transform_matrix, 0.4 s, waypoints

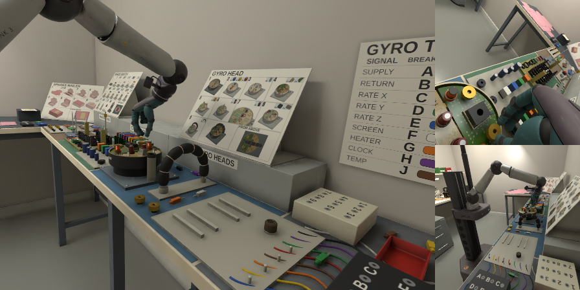R 599 160 927, 1 0 -100, -37 93 0, 11, tips 15 32 124, 24 58 125, 7 58 125, -10 40 66, -22 39 59. Base. Camera 165 -587 1081, 72 66 -21, 68 -73 7
matrix: -0.930 -0.369 0.011 0.599 -0.369 0.930 0.002 0.160 -0.011 -0.002 -1.000 0.927; gripper: 0.011; thumb: 0.015 0.032 0.124; index: 0.024 0.058 0.125; middle: 0.007 0.058 0.125; ring: -0.010 0.040 0.066; little: -0.022 0.039 0.059
base: 0.000 0.000 0.000

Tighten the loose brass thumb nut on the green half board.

matrix: -0.531 -0.847 -0.002 0.599 -0.847 0.531 0.000 0.161 0.001 0.002 -1.000 0.906; gripper: 0.002; thumb: 0.016 0.041 0.122; index: 0.023 0.054 0.124; middle: 0.006 0.053 0.124
